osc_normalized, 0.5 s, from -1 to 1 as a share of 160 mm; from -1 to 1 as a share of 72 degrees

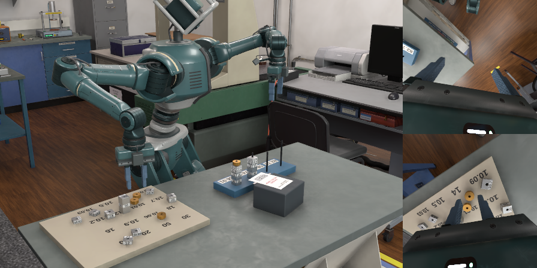R 142 -532 67, -1 0 -100, 71 70 -1, 36. L 381 169 210, 0 0 -100, 0 100 0, 110. Base. Camera 879 -1665 678, -39 86 -32, 91 41 -1

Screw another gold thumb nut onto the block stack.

[-0.007, -0.004, -0.028, 0.000, -0.001, 0.010, 0.34, 0.000, 0.000, 0.000, 0.000, 0.000, 0.000, -1.00, 0.000, 0.000, 0.000]
